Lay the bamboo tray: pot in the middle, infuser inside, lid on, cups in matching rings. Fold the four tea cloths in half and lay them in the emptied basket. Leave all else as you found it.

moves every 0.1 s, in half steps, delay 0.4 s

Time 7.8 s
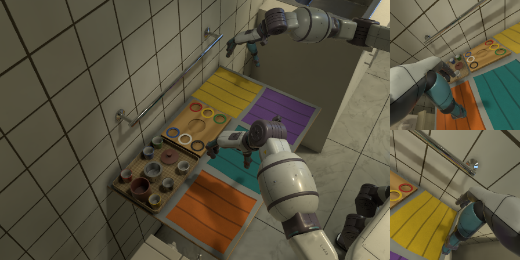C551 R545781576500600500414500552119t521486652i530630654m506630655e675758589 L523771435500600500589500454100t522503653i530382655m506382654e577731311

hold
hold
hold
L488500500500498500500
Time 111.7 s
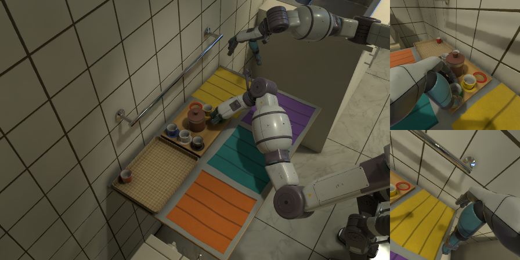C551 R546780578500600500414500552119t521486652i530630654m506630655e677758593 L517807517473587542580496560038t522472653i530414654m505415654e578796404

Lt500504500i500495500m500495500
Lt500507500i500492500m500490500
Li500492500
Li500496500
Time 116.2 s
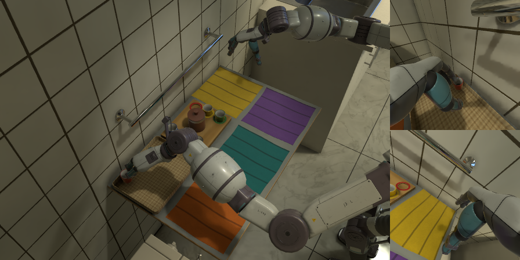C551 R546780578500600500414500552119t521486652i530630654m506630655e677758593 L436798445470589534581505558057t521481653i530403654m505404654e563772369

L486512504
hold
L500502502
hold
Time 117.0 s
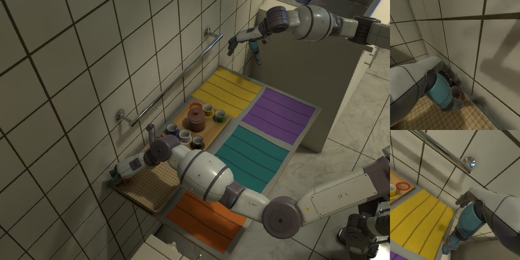C551 R546781578500600500414500552119t521486652i530630654m506630655e677758593 L423805443469589534581506559057t521481653i530403654m505404654e559769377

L500518500
L500516500500500502500
L500514500
L500508498
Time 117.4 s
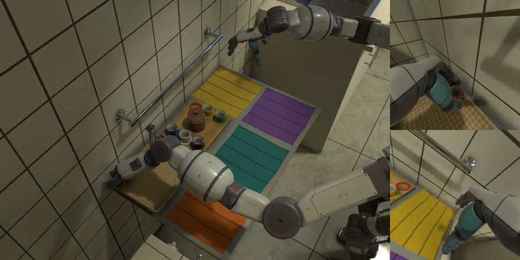C551 R546780578500600500414500552119t521486652i530630654m506630655e677758593 L423806443469589534581506559057t521481653i530403654m505404654e559770377

L500506498
hold
hold
Lt500498500i500501500m500501500
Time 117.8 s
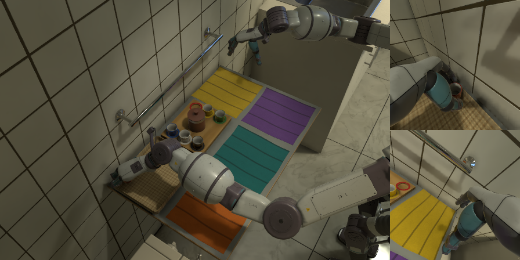C551 R546781578500600500414500552119t521486652i530630654m506630655e677758593 L423809443468589534581506559057t521481653i530403654m505404654e560771378

Lt500494500i500504500m500505500
hold
Lt500495499i500504500m500505500
Lt500496499i500504500m500505500
Lt500496500i500504500m500505500
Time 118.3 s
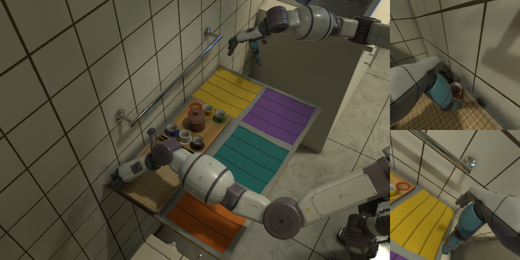C551 R546780578500600500414500552119t521486652i530630654m506630655e677758593 L423810443468589534581507559056t521480653i530403654m505404654e560771378

Li500504500m500505500
Lt500497500i500504500m500505500
Lt500496500i500504500m500505500
Lt500501500i500499500m500505500
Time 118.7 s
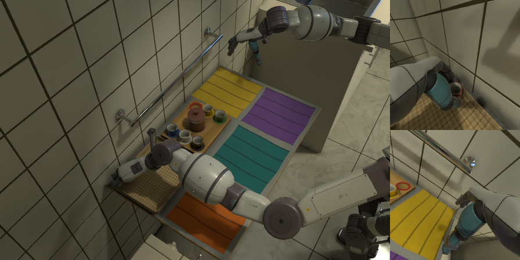C551 R546780578500600500414500552119t521486652i530630654m506630655e677758593 L423810443468589534581507559043t521474653i530409654m505411654e560771378

Lt500498500i500501500m501500500
Lt500493498i500503499m501500499
Lt501491498
Lt500494499m500501499
Lm500503499
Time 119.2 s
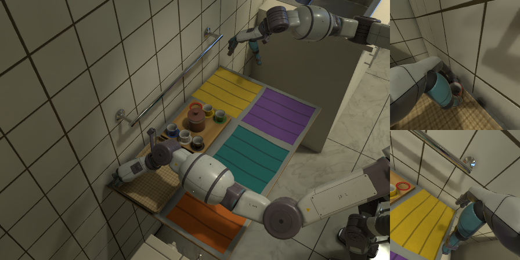C551 R546780578500600500414500552119t521486652i530630654m506630655e677758593 L423810443468589534581507559037t521472653i530412654m505416655e560771378

Lt500495499
Lt501494499i500504499
Lt501493499i500504500
hold
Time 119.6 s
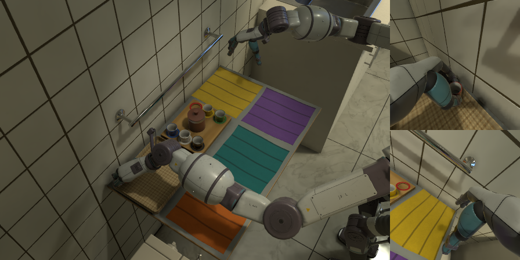C551 R546781578500600500414500552119t521486652i530630654m506630655e677758593 L423810443468589534581507559036t521470653i530412654m506415654e560771378

L502498500
L508488499500502500500t501492499i499505499m500504499
L516474496500504500500i499506499
L526458498500508500500
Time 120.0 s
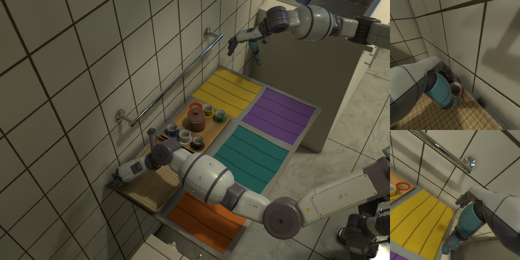C551 R546780578500600500414500552119t521486652i530630654m506630655e677758593 L423810443468589534581507559036t522471653i530412654m506416654e560771378

L540450508500512500500t500491498
L549454527500514500500e505494467
L554466549500514498500t501490498i500506499e503496479
L555474558500514498500
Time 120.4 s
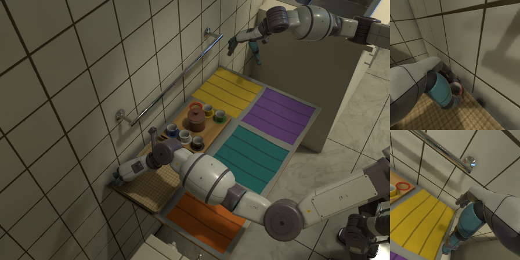C551 R546781578500600500414500552119t521486652i530630654m506630655e677758593 L425807443469589534581507558036t522470653i530413654m506416654e560771375

L556476560500514498500
L556474560500516498500
L556472560502516498500
L555472558502514498500e500500502
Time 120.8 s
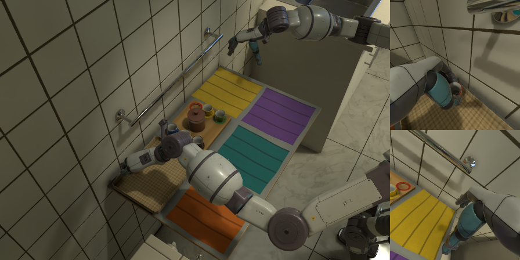C551 R547780578500600500414500552119t521486652i530630654m506630655e677758593 L435798448471589536586507550035t522470653i530413654m506416654e562770368

L553474559500514500500e497498505
L552476561500514500500e497500509
L552478563500514498500e496502517
L550476563500512498500e495502523
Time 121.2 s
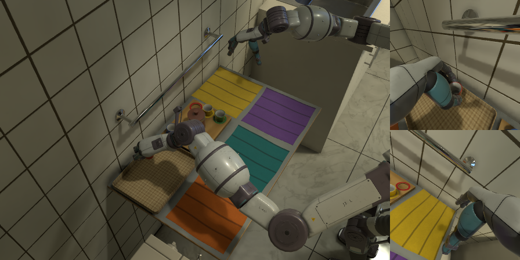C551 R546780578500600500414500552119t521486652i530630654m506630655e677758593 L447793461476589539591507541035t522470653i530413654m506416654e563772368

L550478565e497504531
L548482568502504500500e496508539
L547482570500504500500e494508541
L547484570500504498500e495506545
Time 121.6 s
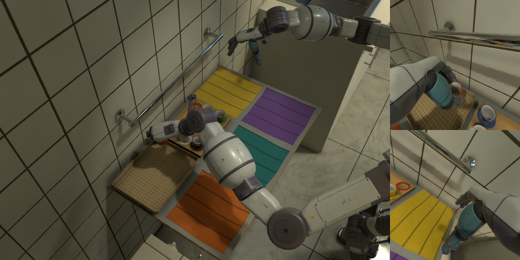C551 R546781578500600500414500552119t521486652i530630654m506630655e677758593 L457788473479589541594507533035t522470653i530413654m506416654e562772370

L545482570500504500500e495504549
L543484570500504500500e496504551
L543490570500504498500e496506553
L541490573e498504557
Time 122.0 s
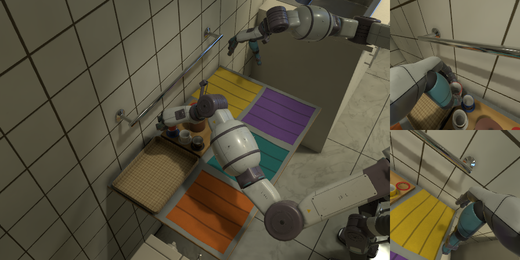C551 R547781578500600500414500552119t521486652i530630654m506630655e677758593 L469783489481589542596507528035t522470653i530413654m506416654e561774378

L541496575500502500500e501506559
L541504575e503508560
L539510575e505508562
L538508575e507506564
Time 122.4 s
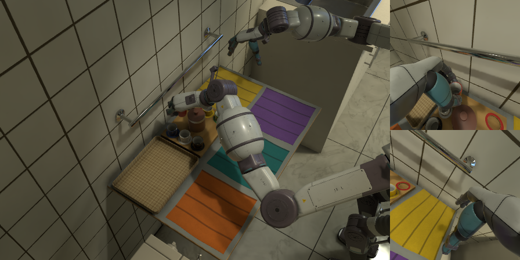C551 R547781578500600500414500552119t521486652i530630654m506630655e677758593 L478780504483589542597506525035t522470653i530413654m506416654e560775389

L535514574e509508561
L527536561e513514549
L517556546500498500500e519520534
L506568523500496500500e521524517
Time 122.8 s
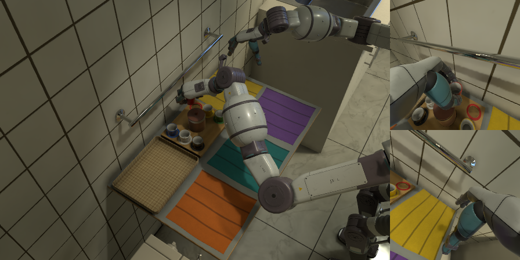C551 R546781578500600500414500552119t521486652i530630654m506630655e677758593 L487780520484589543597506524035t522470653i530413654m506416654e561776402

L495570507500496502500e519524503
L494562499502496502500t500490498e516522496
L496548499502496500500e512516498
L498534498
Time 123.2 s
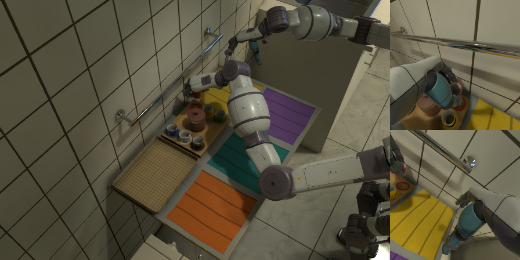C551 R547780578500600500414500552119t521486652i530630654m506630655e677758593 L492788534484589542597506525035t522470653i530413654m506416654e563779413

L498520500
L498508500
hold
hold
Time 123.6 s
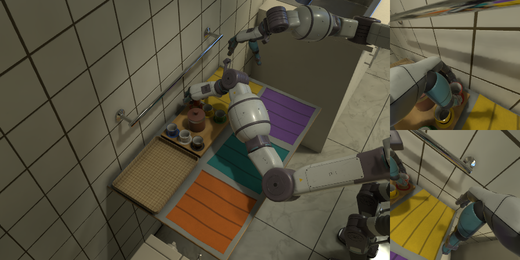C551 R546781578500600500414500552119t521486652i530630654m506630655e677758593 L491801534482589542596506528035t521470653i530413654m506416654e567783413

hold
L498504498
L496506499
L496506499
L498506498
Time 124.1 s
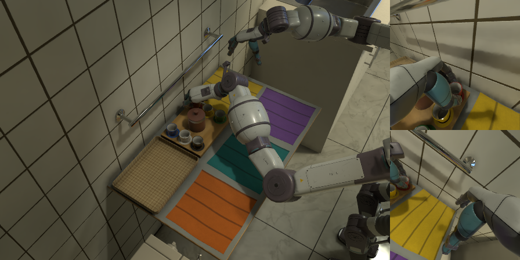C551 R546780578500600500414500552119t521486652i530630654m506630655e677758593 L491804535482589542596506528035t521470653i530413654m506416654e567784414

L500508500
L500508500
L500506500
L500506500
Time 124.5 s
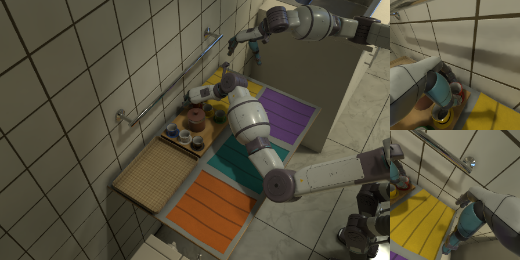C551 R546781578500600500414500552119t521486652i530630654m506630655e677758593 L490805534482589542596506528035t521470653i530413654m506416654e568784413

L500506500
L500506500
L500504500
L500504500
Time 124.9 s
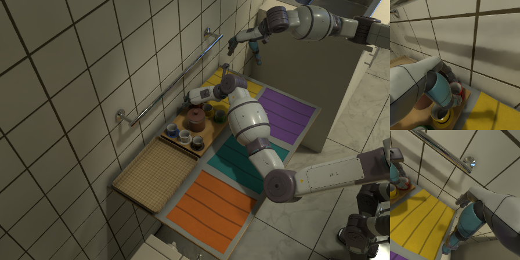C551 R546781578500600500414500552119t521486652i530630654m506630655e677758593 L490806534482589542596506528035t521470653i530413654m506416654e568785413

hold
L500504500
L500506500
L500500500
